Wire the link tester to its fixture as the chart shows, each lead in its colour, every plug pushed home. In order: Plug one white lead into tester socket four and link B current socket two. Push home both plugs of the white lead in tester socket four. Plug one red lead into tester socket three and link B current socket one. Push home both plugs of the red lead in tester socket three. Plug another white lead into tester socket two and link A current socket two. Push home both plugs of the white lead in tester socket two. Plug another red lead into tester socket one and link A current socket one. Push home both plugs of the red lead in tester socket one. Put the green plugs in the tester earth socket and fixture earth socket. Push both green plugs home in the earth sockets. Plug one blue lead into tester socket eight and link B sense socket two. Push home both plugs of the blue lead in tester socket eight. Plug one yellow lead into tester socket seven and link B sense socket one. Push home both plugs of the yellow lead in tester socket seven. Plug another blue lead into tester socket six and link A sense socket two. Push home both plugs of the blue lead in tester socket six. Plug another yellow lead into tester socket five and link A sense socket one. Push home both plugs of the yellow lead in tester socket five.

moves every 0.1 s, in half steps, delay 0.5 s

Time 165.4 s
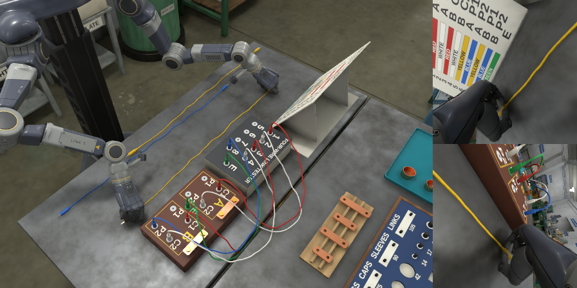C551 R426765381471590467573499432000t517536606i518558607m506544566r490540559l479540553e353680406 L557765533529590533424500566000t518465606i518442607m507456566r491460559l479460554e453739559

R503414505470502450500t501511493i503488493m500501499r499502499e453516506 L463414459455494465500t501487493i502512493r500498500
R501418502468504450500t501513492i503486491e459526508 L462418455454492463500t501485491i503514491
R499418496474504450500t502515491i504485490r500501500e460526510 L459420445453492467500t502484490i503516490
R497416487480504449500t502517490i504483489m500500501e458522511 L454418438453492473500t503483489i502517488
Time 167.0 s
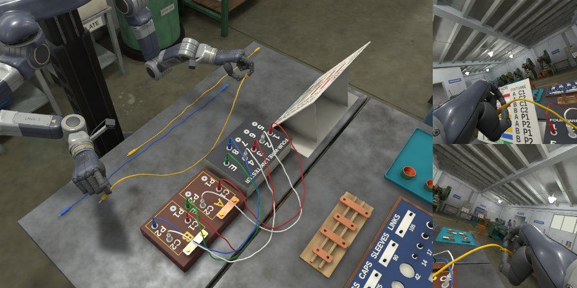C551 R427702365552564444506432427000t517536605i520557607m506545562r490544555l478542551e319681413 L525701481564564457427568494000t517463605i519443608m507455562r490457556l478458551e440742544

R557470426539500463500t502513494i502488492e564486476 L545472411463520538500
R579484428538496467500t502515492i503486491e586486473 L571486420465526538500
R596494435534496472500t502516491i503485490e606488475 L588494426468526533500
R602500443529498479500t503518490i504483488e621494483 L593500430474522528500
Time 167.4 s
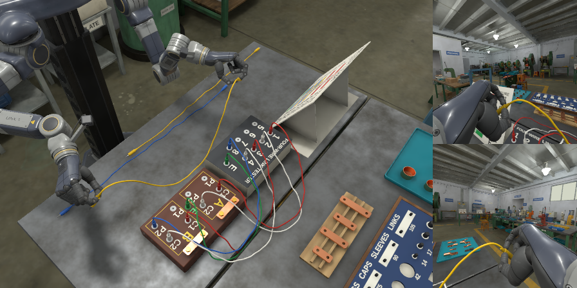C551 R427689352568561460489454412000t517536605i520557607m506545562r490543556l478542551e319676412 L517689459549561438414545476000t517463605i519443608m507455562r490457556l478458551e450731525

R609508465518498486500e626500492 L587506438483514518500
R610520492t503519490i504482488e623508504 L574514449490508506500
R600542527502502501500e601518510 L550534468496502501500
R587562554e575528512 L530548487
